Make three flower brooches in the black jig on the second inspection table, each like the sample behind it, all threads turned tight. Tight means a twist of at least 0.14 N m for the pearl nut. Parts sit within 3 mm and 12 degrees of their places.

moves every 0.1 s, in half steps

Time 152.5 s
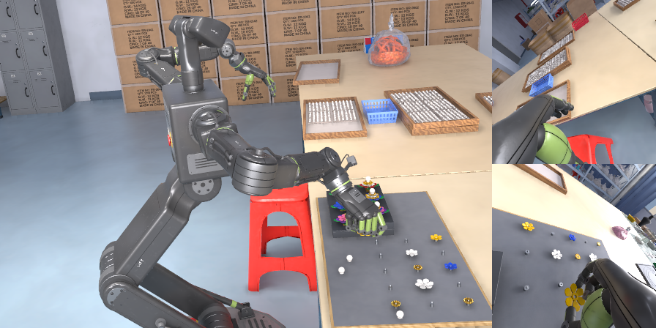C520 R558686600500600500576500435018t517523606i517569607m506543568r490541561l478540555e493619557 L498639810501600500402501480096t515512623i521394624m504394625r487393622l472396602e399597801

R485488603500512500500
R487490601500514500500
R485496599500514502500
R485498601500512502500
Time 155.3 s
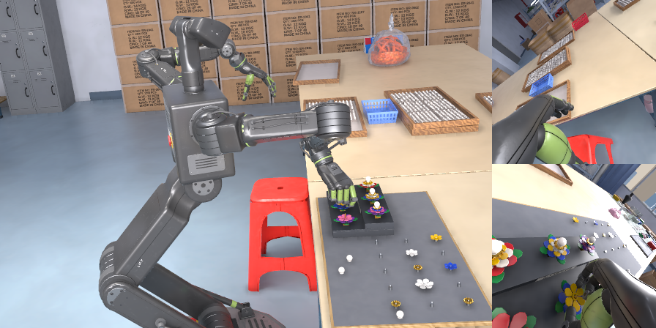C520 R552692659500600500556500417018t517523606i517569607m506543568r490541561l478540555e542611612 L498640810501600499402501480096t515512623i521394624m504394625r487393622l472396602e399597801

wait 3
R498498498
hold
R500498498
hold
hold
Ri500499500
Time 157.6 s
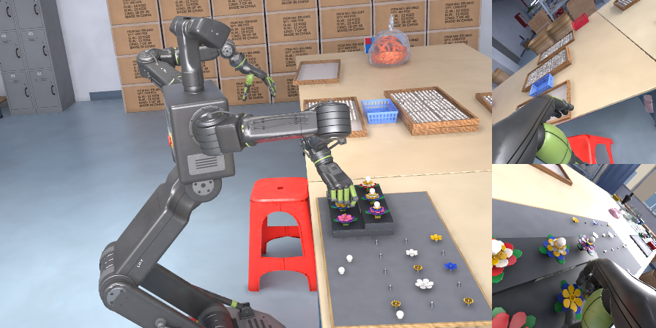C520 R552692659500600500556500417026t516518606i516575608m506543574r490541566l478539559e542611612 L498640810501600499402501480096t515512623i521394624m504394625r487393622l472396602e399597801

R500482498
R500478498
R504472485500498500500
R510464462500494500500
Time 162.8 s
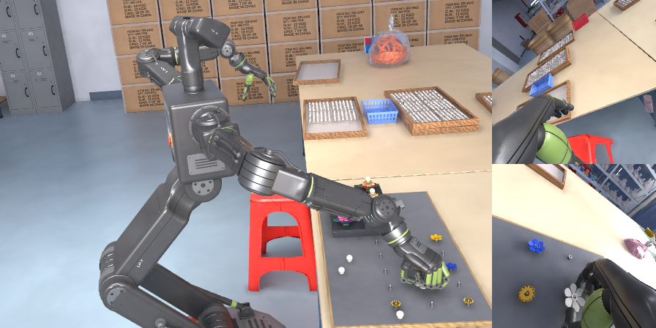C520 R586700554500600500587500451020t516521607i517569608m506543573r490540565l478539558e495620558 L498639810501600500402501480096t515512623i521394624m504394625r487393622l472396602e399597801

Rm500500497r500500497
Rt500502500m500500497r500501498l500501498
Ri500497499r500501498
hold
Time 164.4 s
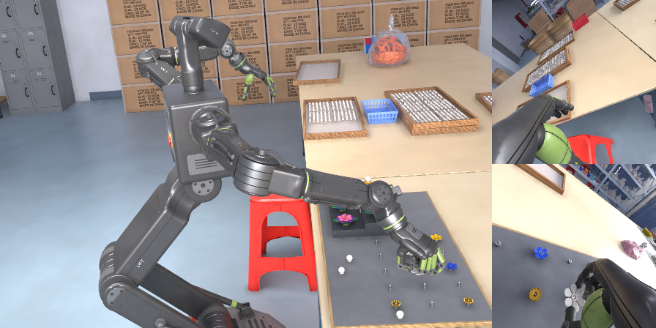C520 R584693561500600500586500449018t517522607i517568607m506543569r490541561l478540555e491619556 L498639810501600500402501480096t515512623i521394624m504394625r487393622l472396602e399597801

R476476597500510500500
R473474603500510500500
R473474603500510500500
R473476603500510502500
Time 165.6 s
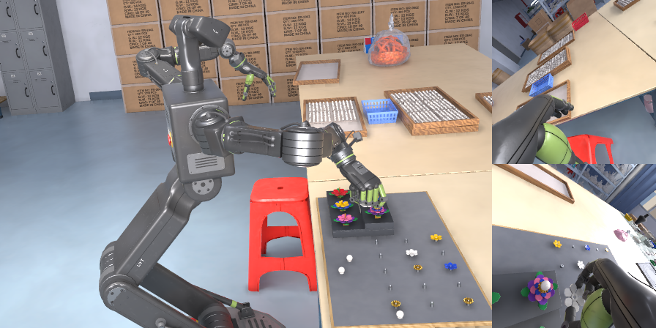C520 R565679628500600500571500430018t517522607i517568607m506543569r490541561l478540555e521612576 L498639810501600500402501480096t515512623i521394624m504394625r487393622l472396602e398597801

R471500603500510502500e572496586
R471502605502510500500e567496597
R473506603502510500500e561482610
R473510603500512500500e553466626
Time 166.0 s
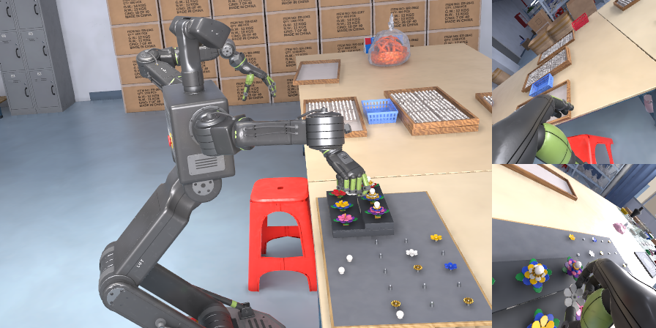C520 R558680651500600500566500425018t517522607i517568607m506543569r490541561l478540555e536610598 L498639810501600499402501480096t515512623i521394624m504394625r487393622l472396602e399597801

R473514601500512502500e541472625
R471516601500510502500e529484623
R472514595502508500500e516486619
R477512578502508500500e506486596
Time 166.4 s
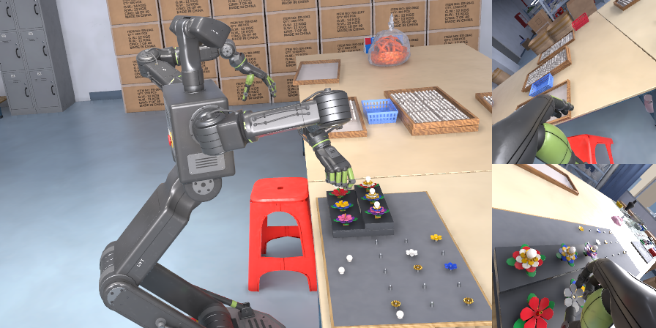C520 R552683673500600500559500419018t517522607i517568607m506543569r490541561l478540555e543605625 L498640810501600499402501480096t515512623i521394624m504394625r487393622l472396602e399597801

R484506557502506500500e501496573
R492502529
R497500507
hold
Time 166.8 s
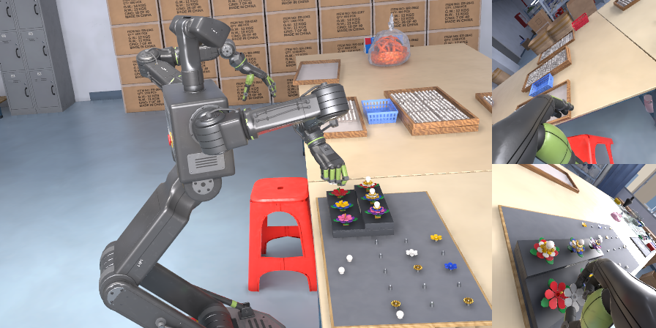C520 R550684682500600500557500418018t517522607i517568607m506543569r490541561l478540555e543605634 L498640810501600499402501480096t515512623i521394624m504394625r487393622l472396602e399597801

hold
hold
hold
hold
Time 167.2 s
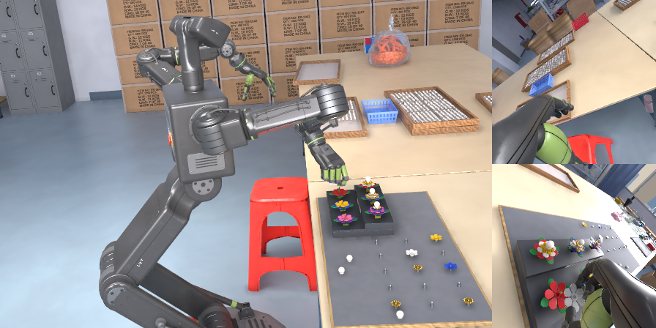C520 R550684682500600500557500418018t517522607i517568607m506543569r490541561l478540555e543605634 L498640810501600499402501480096t515512623i521394624m504394625r487393622l472396602e399597801

hold
hold
R510506500500502500500
R521514503
R519516503
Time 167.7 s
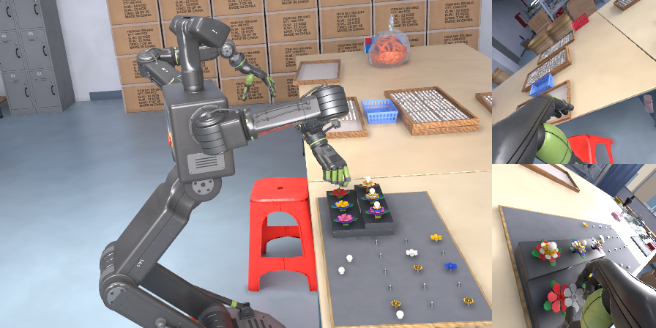C520 R552686682500600500556500417018t517522607i517568607m506543569r490541561l478540555e544606635 L498640810501600499402501480096t515512623i521394624m504394625r487393622l472396602e399597801

R510514502
R504510499
R502508498
R500508498
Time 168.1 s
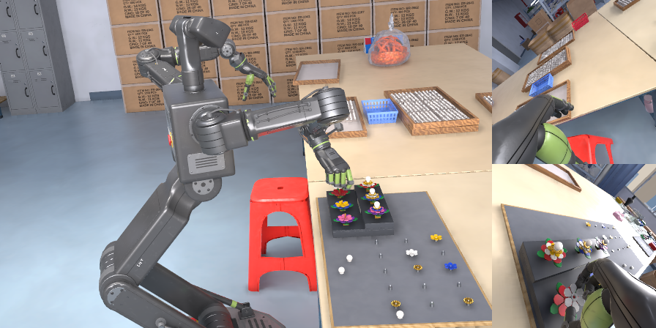C520 R554689682500600500556500417018t517522607i517568607m506543569r490541561l478540555e544608635 L498640810501600499402501480096t515512623i521394624m504394625r487393622l472396602e399597801

R500510498
R500512498500502500500
R500512498
R500506498
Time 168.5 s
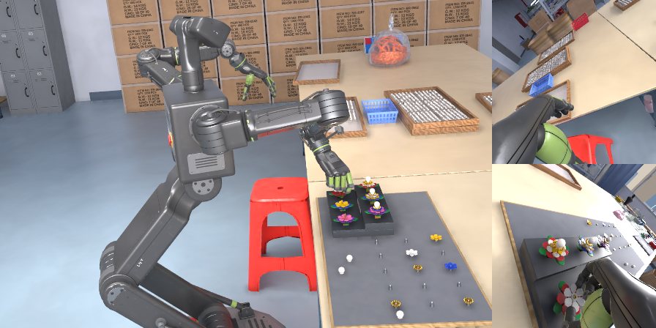C520 R554692683500600500556500417018t517522607i517568607m506543569r490541561l478540555e544609636 L498640810501600499402501480096t515512623i521394624m504394625r487393622l472396602e399597801

hold
hold
Ri500499500
Rt499500500i500499500
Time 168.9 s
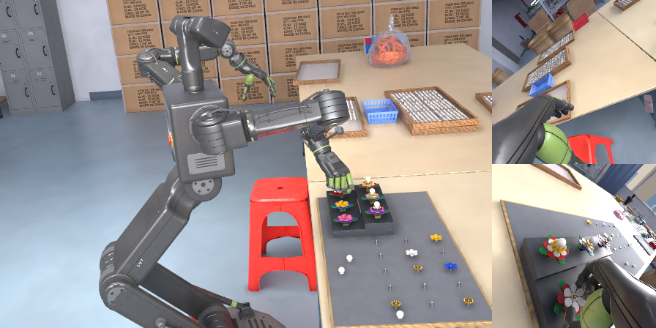C520 R554692683500600500556500417018t517522607i517568607m506543569r490541561l478540555e544610636 L498640810501600499402501480096t515512623i521394624m504394625r487393622l472396602e399597801

Rt500498500i500502500
Rt499495501i500504500
Rt499495500i499505499
Rt500498500i499505500m500500501r500500501l500500501
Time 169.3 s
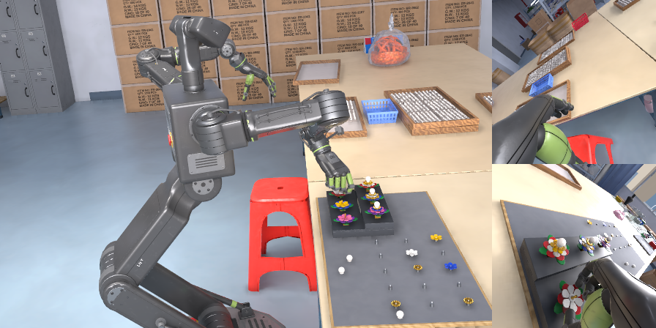C520 R554692683500600500556500417025t516518607i517572607m506543569r490541561l478540555e544610636 L498640810501600499402501480096t515512623i521394624m504394625r487393622l472396602e399597801

Rm500500503r500500502l500500502
Rm500500504
Rm500500504r500500502l500500502
Rr500500502
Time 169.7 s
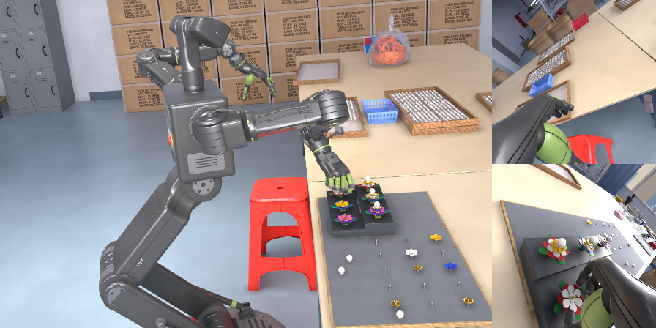C520 R554692683500600500556500417026t516518607i516575608m506543573r490541563l478540557e544610636 L498640810501600499402501480096t515512623i521394624m504394625r487393622l472396602e399597801

Rr500500502
Rr500500502
Rl501499501
R500496498
R500490498
R498482498m500500501l500500501
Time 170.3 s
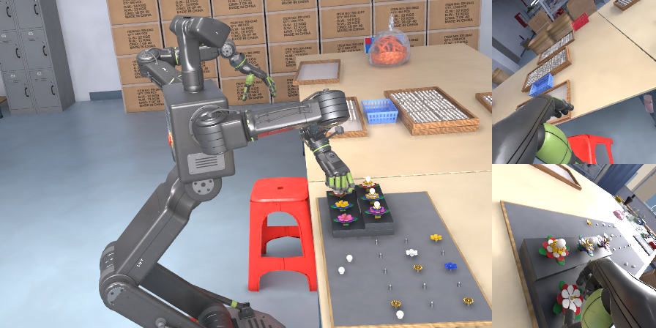C520 R554691683500600500556500417026t516518607i516575608m506543574r490541566l479539559e544609636 L498640810501600499402501480096t515512623i521394624m504394625r487393622l472396602e399597801

R498476498
R504470487t500502499i500499499
R515462465500502500500t500503499i500497499m500500498r500500498l501500498
R526458442500504500500t500501500i500499500m500500499r500499500l501500500
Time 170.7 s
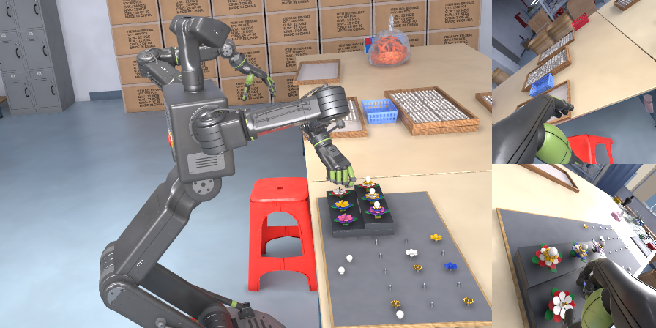C520 R555684679500600500555500417024t516520606i516574607m506543574r490541566l478539559e543605632 L498640810501600499402501480096t515512623i521394624m504394625r487393622l472396602e399597801

R533460422500506500500t500502500i500498500m500500498r500500498l501500499
R537468412500506500500t500502500i500498501m500500501r500500501l500500501
R539482407500506500500t500501500i500498500r500501500
R541492407500508500500t500502500r500500501
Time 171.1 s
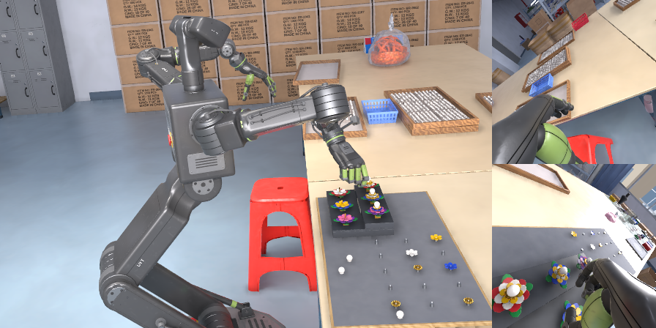C520 R563678661500600500551500414021t516522606i517572608m506543574r490540566l479539559e540600613 L498640810501600499402501480096t515512623i521394624m504394625r487393622l472396602e399597801

R541496407500508500500i500498500
R540498405498508500500t500499500i500500501
R540498405498508500500t501500500e472498437
R540500405500506500500i500501500e471498442
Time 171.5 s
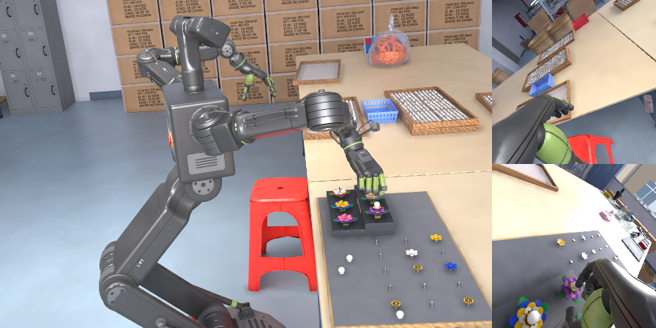C520 R573678641499600500546500411020t517522606i517571608m506543574r490540566l479539559e535600598 L498640810501600499402501480096t515512623i521394624m504394625r487393622l472396602e398597801

R541498407500506498500t500501500
R540502405500508498500
R539510407500508500500e473522452
R539518407500506500500e475534455
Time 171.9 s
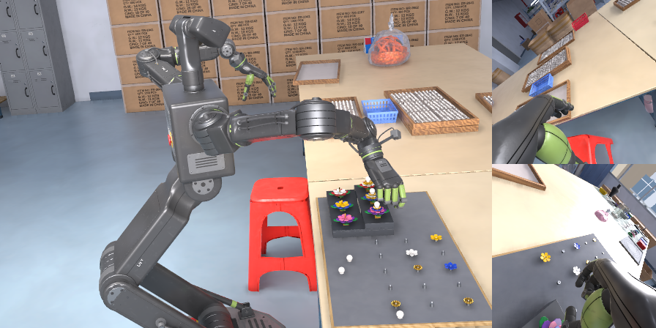C520 R582678620500600500541501409020t517523606i517571608m506543574r490540566l479539559e528603586 L498640810501600499402501480096t515512623i521394624m504394625r487393622l472396602e398597801

R539524407500506500500
R539526409498508498500
R539528411498508498500e487534478
R539530411500506498500
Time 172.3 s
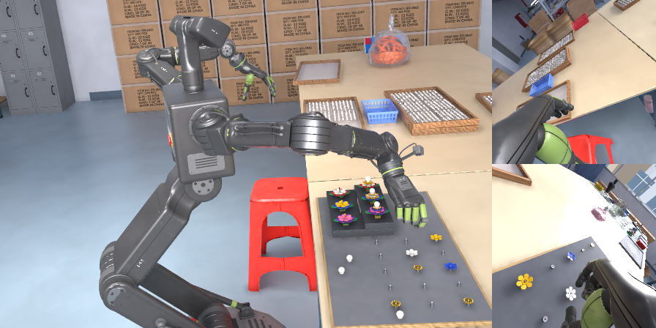C520 R591684601499600500537500407020t517523606i517571608m506543574r490540566l479539559e525610579 L498639810501600499402501480096t515512623i521394624m504394625r487393622l472396602e398597801

R539530409500506498500
R539528411500506498500
R537528412500508500500
R533524424
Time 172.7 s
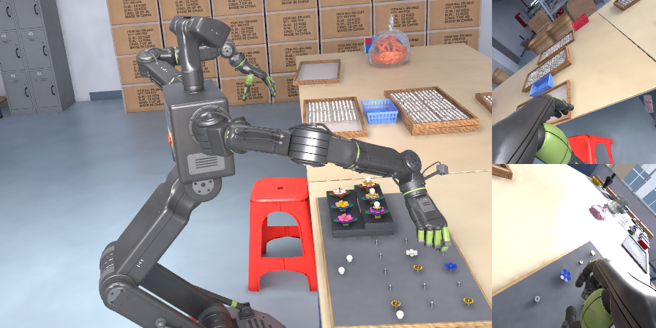C520 R599691581499600500532501405020t517523606i517571608m506543574r490540566l479539559e524615578 L498639810501600499402501480096t515512623i521394624m504394625r487393622l472396602e398597801

R528518441500504498500
R519510463
R508504485498502498500
hold
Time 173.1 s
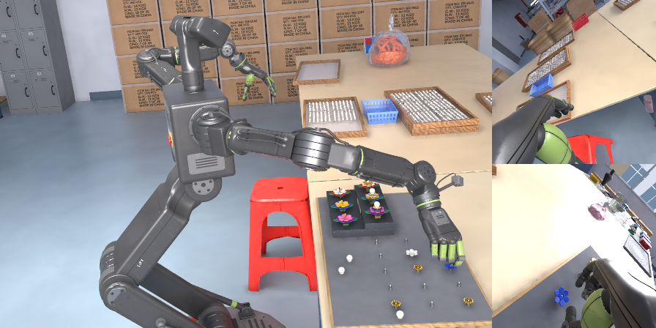C520 R604694572500600500530500404020t517523606i517571608m506543574r490540566l479539559e526618580 L498639810501600499402501480096t515512623i521394624m504394625r487393622l472396602e398597801

R498498502
hold
R502502502
R509510503
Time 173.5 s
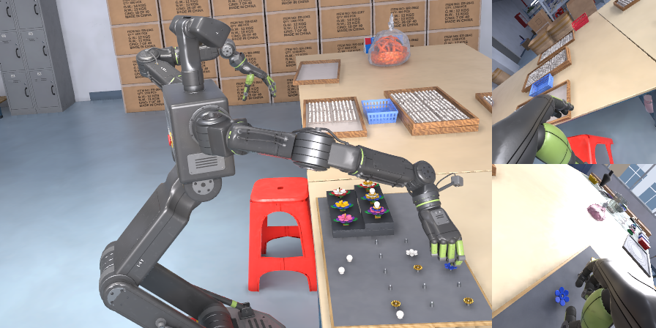C520 R604694572500600500529500404020t517523606i517571608m506543574r490540566l479539559e526618580 L498639810501600499402501480096t515512623i521394624m504394625r487393622l472396602e399597801

R513516504502498500500
R513518504
R507518503
R502518502
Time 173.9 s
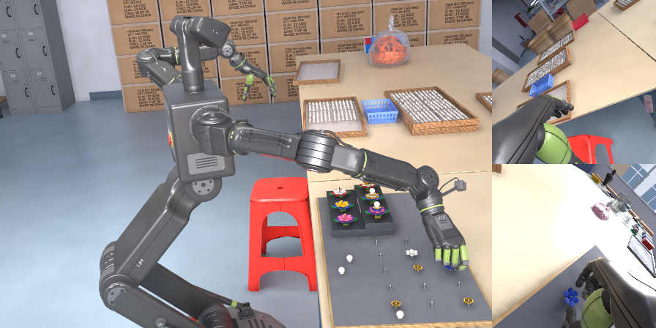C520 R606699573500600500530501405020t517523606i517571608m506543574r490540566l479539559e528620583 L498640810501600499402501480096t515512623i521394624m504394625r487393622l472396602e398597801

R500512500
hold
hold
Rt501505500i501495500
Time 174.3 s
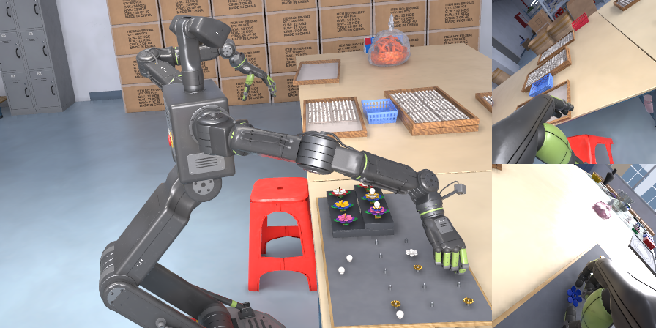C520 R606701573500600500530500405019t517523606i517571608m506543574r490540566l479539559e529621584 L498639810501600499402501480096t515512623i521394624m504394625r487393622l472396602e399597801

hold
Ri500495500
Ri500495500
Rt500499500i500499500
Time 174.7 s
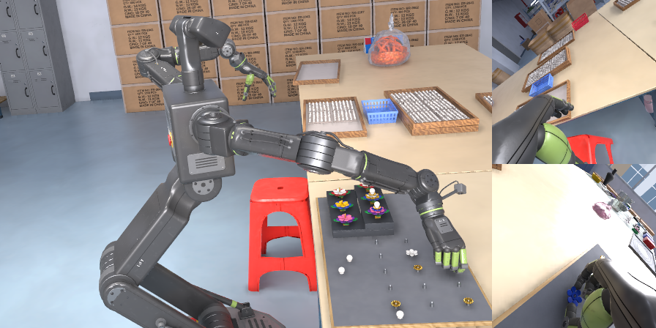C520 R606700573500600500530500405013t518527607i517566608m506543574r490540566l479539559e529621584 L498640810501600499402501480096t515512623i521394624m504394625r487393622l472396602e399597801

Rt499499499i500498499m500500499r500500499l500500499
Rm500500497r500500497l500500498
Rt500502499i501497499l500500497
Rm500500497r500500497
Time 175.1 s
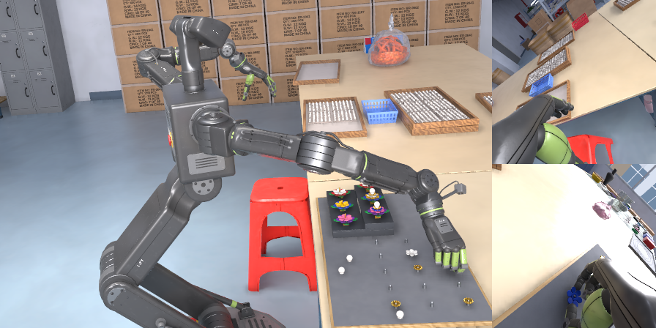C520 R606700573500600501530501405012t517527606i518565607m506543571r490540563l478539557e529621584 L498639810501600499402501480096t515512623i521394624m504394625r487393622l472396602e399597801

Rm500500497r500501498l501501498
Rr500501498
Ri500497499
R500492500l500500499
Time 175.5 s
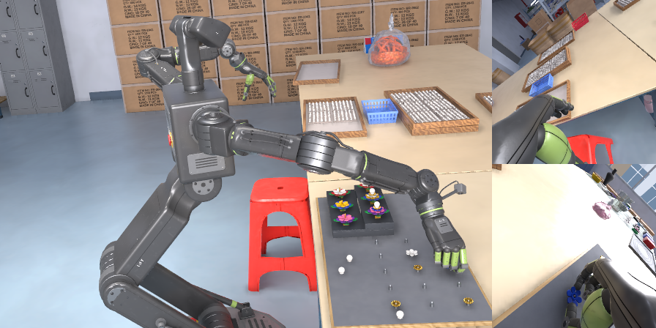C520 R606700573500600500530500405012t517527606i518565608m506543569r490541561l479540556e529621584 L498640810501600499402501480096t515512623i521394624m504394625r487393622l472396602e399597801

R500482500
R498474500
R494470503
R477470524500502500500
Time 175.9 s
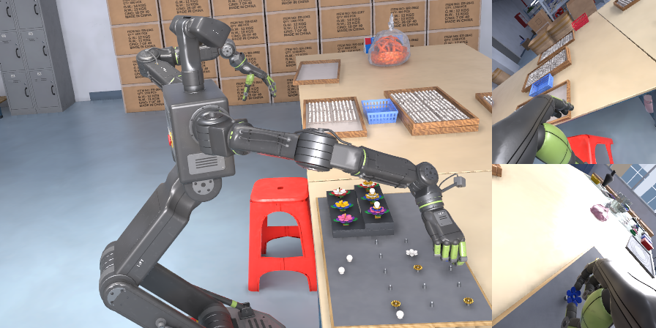C520 R605695574500600500530500405012t517527606i518564607m506543569r490541561l479540555e528619582 L498640810501600499402501480096t515512623i521394624m504394625r487393622l472396602e399597801

R456474547
R439472566500504500500
R430472575500506500500e481474481
R427472578500506500500e486478486
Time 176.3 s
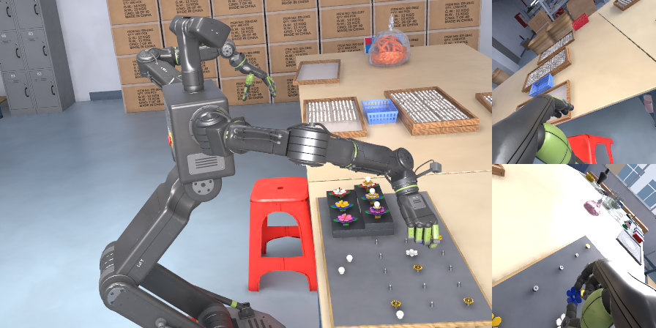C520 R592689588501600500527500404012t517527606i518564607m506543569r490541561l479540555e523614577 L498639810501600499402501480096t515512623i521394624m504394625r487393622l472396602e399597801

R427476578500504502500e488482490
R427478580500504502500
R425484580500506502500
R425486582500506502500
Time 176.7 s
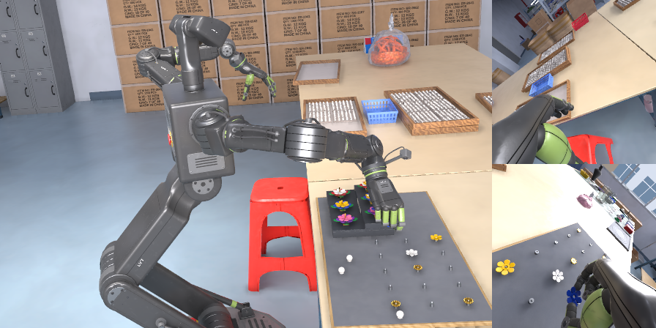C520 R575685605501600500523499403012t517527606i518564607m506543569r490541561l479540555e522611576 L498640810501600499402501480096t515512623i521394624m504394625r487393622l472396602e398596801

R425490582500506502500
R425496582502506502500
R425500582502506502500e530494536
R425502580500506502500
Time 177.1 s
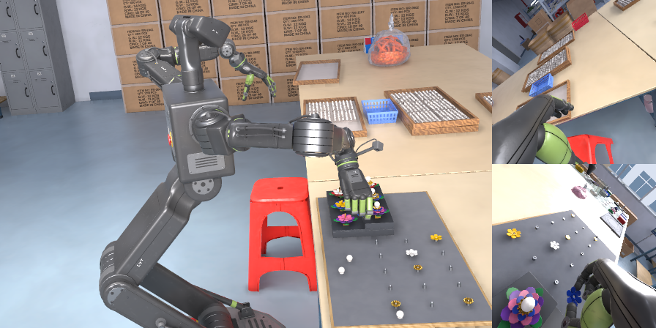C520 R559684623501600500519500402012t517527606i518564607m506543569r490541561l479540555e526610581 L498640810501600499402501480096t515512623i521394624m504394625r487393622l472396602e399596801

R429502577
R439504566500504502500e534498550
R454504547e527484548
R475502524e514484528
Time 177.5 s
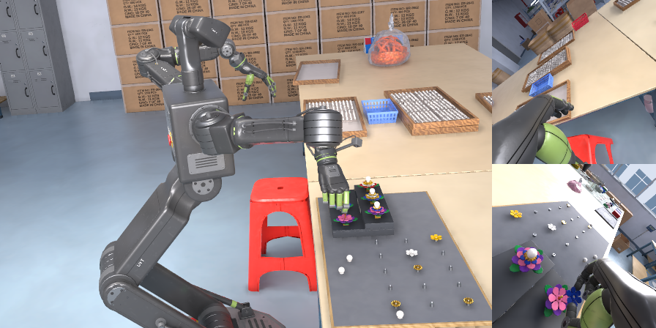C520 R547684636501600499517499401012t517527606i518564607m506543569r490541561l479540555e533609592 L498639810501600499402501480096t515512623i521394624m504394625r487393622l472396602e399597801

hold
hold
R502500498
hold
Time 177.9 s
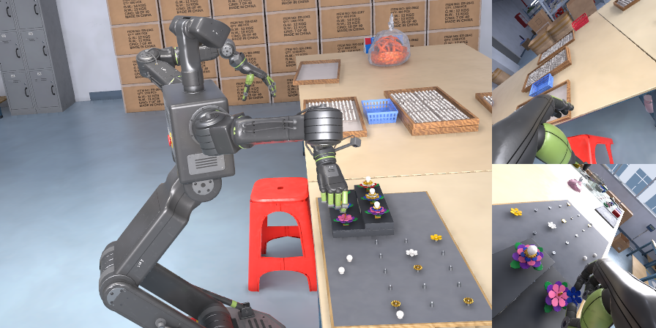C520 R547685636500600500517500401012t517527606i518564607m506543569r490541561l479540555e534608593 L498640810501600499402501480096t515512623i521394624m504394625r487393622l472396602e399597801

R500500500
R500500500
R500500500
R500500500
hold
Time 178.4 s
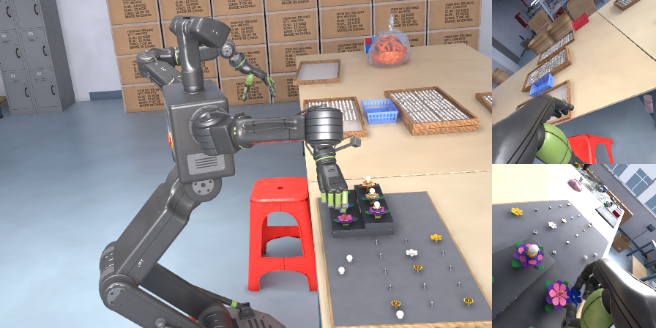C520 R547685636500600500517500401012t517527606i518564607m506543569r490541561l479540555e534608593 L498640810501600499402501480096t515512623i521394624m504394625r487393622l472396602e399597801

hold
R510506497
R519512493
R519514493
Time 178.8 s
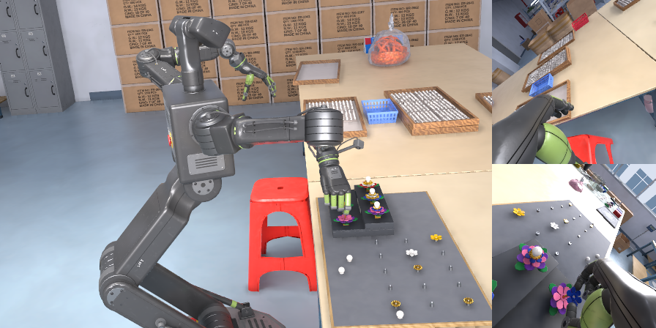C520 R550687636500600500517500401012t517527606i518564607m506543569r490541561l479540555e534609594 L498640810501600499402501480096t515512623i521394624m504394625r487393622l472396602e399597801

R514514496
R506512497
R500510498
R500508498
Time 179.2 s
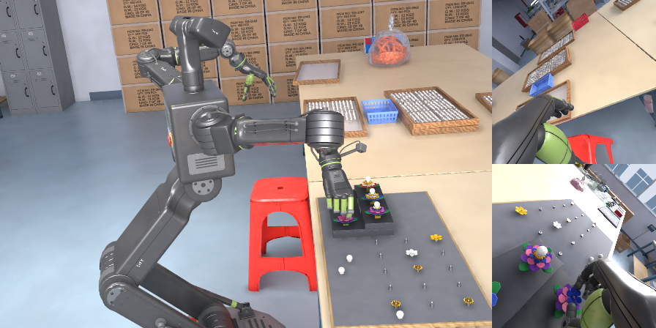C520 R551689636500600500517500401012t517527606i518564607m506543569r490541561l479540555e535610594 L498640810501600499402501480096t515512623i521394624m504394625r487393622l472396602e399597801

R500508498
R500508498
R500508498
hold
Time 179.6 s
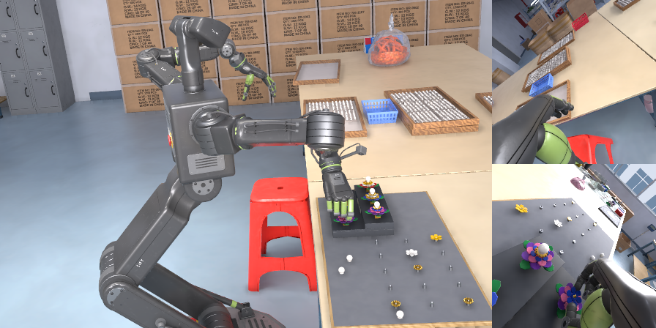C520 R551691636500600500517500401012t518527606i518564607m506543569r490541561l479540555e535611594 L498640810501600499402501480096t515512623i521394624m504394625r487393622l472396602e399597801

hold
hold
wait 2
R500498498
hold
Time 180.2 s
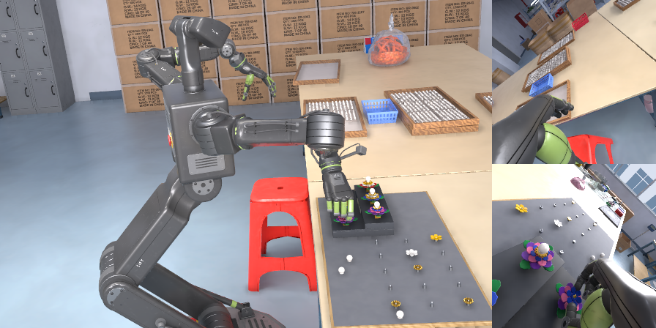C520 R551691636500600500517500401012t518527606i518564607m506543569r490541561l479540555e535611594 L498640810501600499402501480096t515512623i521394624m504394625r487393622l472396602e399597801

hold
hold
Ri500499500
Rt499500500i500499500
Rt500498500i500502500
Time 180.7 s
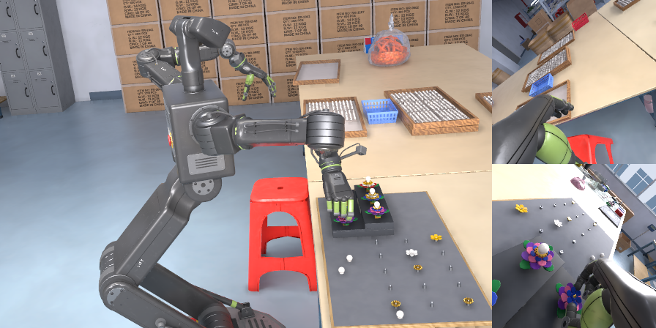C520 R551691636500600500517500401012t517527606i517565608m506543569r490541561l479540555e535611594 L498640810501600499402501480096t515512623i521394624m504394625r487393622l472396602e399597801

Rt500495501i500504500
Rt500495501i500505499
Rt499498500i499504500m500500501r500500501l500500501
Rm500500503r500500502l500500502
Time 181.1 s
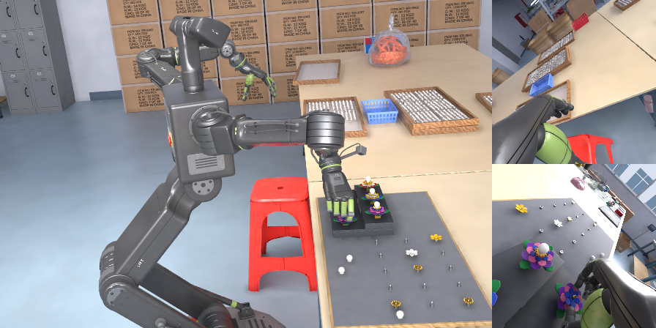C520 R551691636500600500517500401019t517522607i517570607m506543569r490541561l479540555e535611594 L498640810501600499402501480096t515512623i521394624m504394625r487393622l472396602e399597801

Rm500500504
Ri500501500m500500504r500500502l500500502
Rr500500502
hold
Rr500500502l500500501
hold
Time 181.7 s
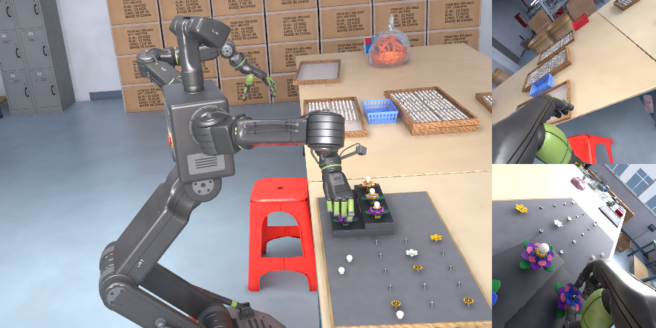C520 R551691636500600500517500401019t516523606i517571608m506543574r490541565l478540558e535611594 L498640810501600499402501480096t515512623i521394624m504394625r487393622l472396602e399597801

R500490498r500499501l500499501
R500476498
R508468487l501499501
R523468466500498500500
